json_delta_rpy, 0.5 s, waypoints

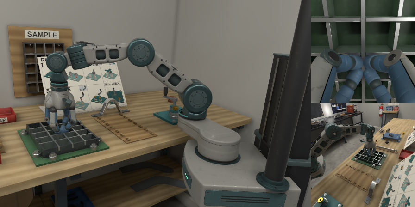R 634 -104 40, 1 1 -100, 99 -16 1, 6, tips 0 -12 155, 12 0 156, 0 12 156, -12 0 156. Base. Camera 314 793 440, -3 -96 -29, -100 2 6

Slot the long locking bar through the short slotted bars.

{"arm": {"position": {"x": 0.0, "y": 0.1, "z": -0.1}, "grip": 0.07, "thumb": {"thumb_x": 0.0, "thumb_y": -3.8, "thumb_z": 0.4}, "index": {"index_x": 3.9, "index_y": 0.0, "index_z": 0.3}, "middle": {"middle_x": 0.0, "middle_y": 3.7, "middle_z": 0.3}, "ring": {"ring_x": -3.5, "ring_y": 0.0, "ring_z": 0.3}}, "base": {"forward": 0.2, "left": 0.0, "turn_left": 0.0}}
